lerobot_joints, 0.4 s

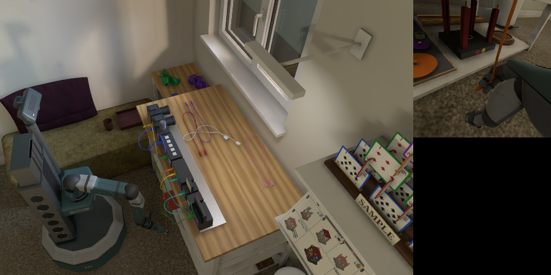R joints 20 93 92 -48 43, 541 -138 108, 36 31 -88, 60 -80 -4, 51, tips 15 16 125, 23 84 124, 6 79 126. Torso joints 214. Base. Camera 457 -1234 2351, 21 63 -75, 96 -28 4
{"j1.pos": 19.9, "j2.pos": 92.5, "j3.pos": 91.7, "j4.pos": -47.7, "j5.pos": 43.5, "grip.pos": 53, "thumb_x.pos": 14.8, "thumb_y.pos": 15.5, "thumb_z.pos": 124.6, "index_x.pos": 22.7, "index_y.pos": 84.4, "index_z.pos": 123.9, "middle_x.pos": 6.2, "middle_y.pos": 79.1, "middle_z.pos": 125.5, "t1.pos": 214.2, "forward.pos": 0.0, "left.pos": 0.0, "turn_left.pos": 0.0}

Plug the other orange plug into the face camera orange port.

{"j1.pos": 19.8, "j2.pos": 92.6, "j3.pos": 91.6, "j4.pos": -47.7, "j5.pos": 43.6, "grip.pos": 51, "thumb_x.pos": 14.9, "thumb_y.pos": 15.6, "thumb_z.pos": 124.6, "index_x.pos": 24.0, "index_y.pos": 80.2, "index_z.pos": 125.1, "middle_x.pos": 6.4, "middle_y.pos": 78.3, "middle_z.pos": 125.5, "t1.pos": 214.3, "forward.pos": -0.2, "left.pos": 0.0, "turn_left.pos": 0.0}
